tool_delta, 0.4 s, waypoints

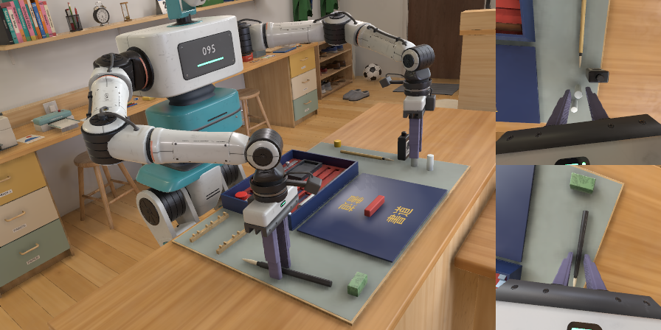R -8 533 678, 0 100 0, -53 0 -85, 28. L 407 500 1080, 0 100 0, 48 -1 88, 37. Base. Camera 554, -6 41 91, 99 14 0

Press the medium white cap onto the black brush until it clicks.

R500500500500500500472 L500500500500500500463 B500500500
